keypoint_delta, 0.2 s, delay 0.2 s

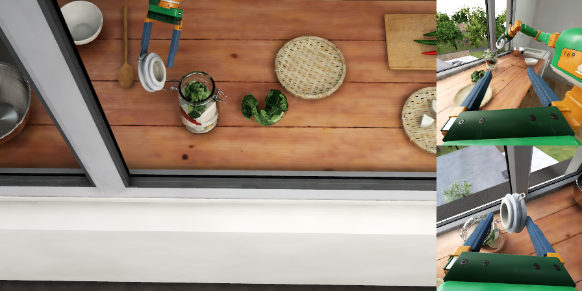R -189 1448 853, -22 58 -79, -89 21 40, 71. L 309 1432 1233, -86 7 -51, -51 -15 84, 80. Camera 2533, -2 92 39, 100 2 0

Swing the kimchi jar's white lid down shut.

R540486497509530521502468474 L500500501500500499500500499
